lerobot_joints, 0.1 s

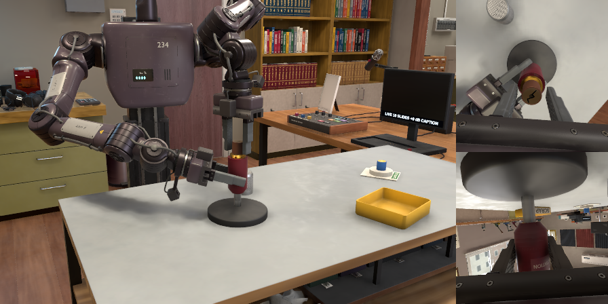R joints 48 19 -56 71 -33 11 41, 626 116 895, 32 91 -26, -94 33 0, 46. L joints 116 4 -132 56 -71 43 80, 626 109 971, 0 0 -100, 86 51 0, 44. Torso joints 674. Base. Camera 1501 -214 1212, -91 31 -26, 32 95 0
{"right_j1.pos": 48.3, "right_j2.pos": 18.9, "right_j3.pos": -56.5, "right_j4.pos": 71.1, "right_j5.pos": -32.7, "right_j6.pos": 10.5, "right_j7.pos": 40.7, "right_grip.pos": 42, "left_j1.pos": 115.5, "left_j2.pos": 3.8, "left_j3.pos": -131.9, "left_j4.pos": 55.7, "left_j5.pos": -70.9, "left_j6.pos": 42.9, "left_j7.pos": 80.0, "left_grip.pos": 40, "t1.pos": 674.0, "forward.pos": 0.0, "left.pos": 0.0, "turn_left.pos": 0.0}

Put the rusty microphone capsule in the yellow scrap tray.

{"right_j1.pos": 48.4, "right_j2.pos": 18.9, "right_j3.pos": -56.5, "right_j4.pos": 71.2, "right_j5.pos": -32.7, "right_j6.pos": 10.4, "right_j7.pos": 40.7, "right_grip.pos": 34, "left_j1.pos": 115.5, "left_j2.pos": 4.1, "left_j3.pos": -131.7, "left_j4.pos": 55.9, "left_j5.pos": -70.9, "left_j6.pos": 42.7, "left_j7.pos": 80.2, "left_grip.pos": 15, "t1.pos": 674.2, "forward.pos": 0.1, "left.pos": -0.1, "turn_left.pos": 0.0}
